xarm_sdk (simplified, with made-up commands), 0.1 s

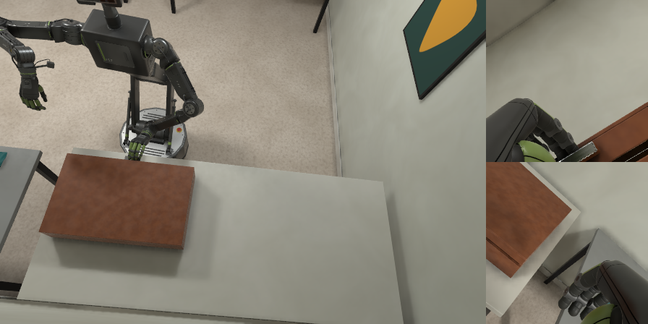R 415 -249 302, 0 0 -100, 99 16 0, 28, tips 15 25 124, 21 68 126, 4 68 125, -12 69 121, -28 70 109. L 522 156 115, 96 -6 -29, -29 0 -96, 8, tips 15 -34 125, 20 -57 126, 5 -58 125, -13 -58 121, -28 -57 109. Base. Camera 1127 684 1516, -45 2 -90, -16 98 10
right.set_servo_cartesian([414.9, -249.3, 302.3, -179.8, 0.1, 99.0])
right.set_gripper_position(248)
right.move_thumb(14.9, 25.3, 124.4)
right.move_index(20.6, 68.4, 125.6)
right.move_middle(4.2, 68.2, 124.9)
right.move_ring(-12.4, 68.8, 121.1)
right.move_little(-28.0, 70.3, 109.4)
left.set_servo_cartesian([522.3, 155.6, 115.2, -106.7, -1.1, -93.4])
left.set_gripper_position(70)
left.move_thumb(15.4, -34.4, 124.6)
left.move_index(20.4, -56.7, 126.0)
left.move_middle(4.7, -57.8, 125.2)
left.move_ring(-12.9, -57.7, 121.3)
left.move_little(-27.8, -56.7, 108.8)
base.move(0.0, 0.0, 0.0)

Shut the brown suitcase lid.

right.set_servo_cartesian([414.7, -249.1, 302.5, -179.8, 0.2, 99.0])
right.set_gripper_position(245)
right.move_thumb(15.0, 25.3, 124.4)
right.move_index(20.7, 69.2, 125.6)
right.move_middle(4.2, 68.3, 124.9)
right.move_little(-28.0, 70.5, 109.4)
left.set_servo_cartesian([523.1, 156.8, 109.3, -106.5, -0.4, -93.5])
left.set_gripper_position(0)
left.move_thumb(15.1, -57.3, 115.7)
left.move_index(20.0, -46.4, 122.5)
left.move_middle(3.9, -54.7, 123.5)
left.move_ring(-12.8, -57.1, 121.1)
left.move_little(-27.9, -56.5, 108.7)
